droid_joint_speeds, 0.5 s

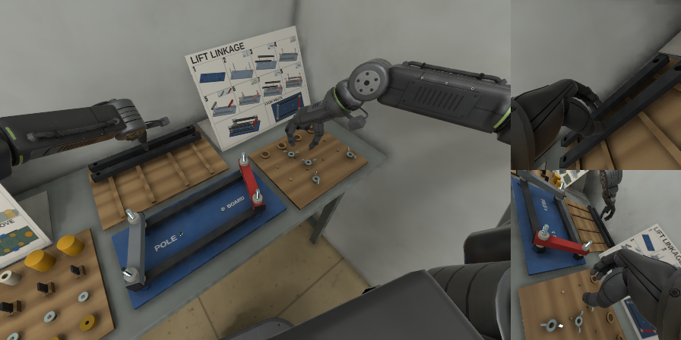R joints 104 78 -106 112 105 -52 -22, 473 -282 155, -1 1 -100, 62 78 0, 33, tips 13 17 105, 20 62 105, 5 62 105, -8 35 54, -18 33 49. L joints 98 16 -123 68 61 -50 86, 702 114 84, 12 3 -99, -97 -22 -12, 27, tips 12 -19 105, 20 -59 105, 6 -59 106, -8 -34 55, -17 -32 50. Torso joints 655. Base. Head -20 50. Camera 127 -29 540, 60 -22 -77, -34 -94 0

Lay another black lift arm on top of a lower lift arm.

[-0.20, -0.06, 0.03, -0.51, 0.27, 0.01, -0.53, 0.60, 0.000, 0.000, 0.000, 0.000, 0.000, 0.000, 0.000, 0.000, 0.000, 0.001, -0.002, 0.004, 0.000, 0.000, 0.000, -0.03, -0.01, 0.00, -0.03, -0.02, 0.01, 0.02, 0.67, 0.000, 0.000, 0.000, 0.000, 0.000, 0.000, 0.000, 0.000, 0.000, 0.000, 0.000, 0.000, 0.000, 0.000, 0.000, 0.001, 0.000, 0.000, 0.000, 0.00, 0.00]
